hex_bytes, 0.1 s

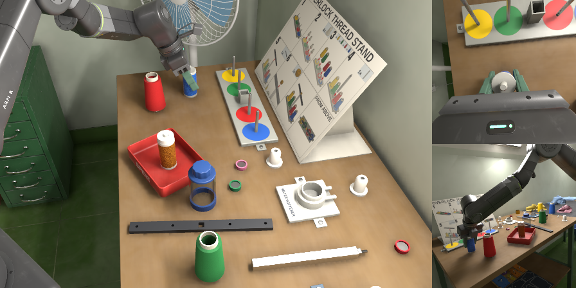R -71 659 980, 40 91 7, 18 0 -98, 39. Base. Camera 703, 0 68 73, 100 1 0

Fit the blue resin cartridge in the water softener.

82E800796800800800BEF800800800
